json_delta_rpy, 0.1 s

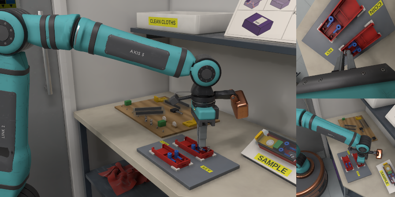R 562 -371 67, 0 0 -100, 51 86 0, 10. Camera -48 -973 482, 54 78 -31, 82 -57 -2

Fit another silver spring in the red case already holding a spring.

{"arm": {"position": {"x": 0.0, "y": 0.0, "z": -2.4}, "grip": 0.06}}
